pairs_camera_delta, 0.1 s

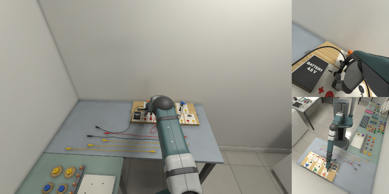R -2 137 1156, -21 70 68, 13 -67 73, 11, tips 18 28 107, 18 65 108, 6 43 73. Base. Camera 873, 0 -77 -63

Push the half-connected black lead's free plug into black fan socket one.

position x=+2 y=-2 z=-1 rotation rx=+0.0 ry=-2.9 rz=-15.3 grip=+1 thumb thumb_x=+1 thumb_y=+0 thumb_z=-1 index index_x=+0 index_y=+0 index_z=+0 middle middle_x=+0 middle_y=+0 middle_z=+0 | base forward=+0 left=+0 turn_left=+0.0
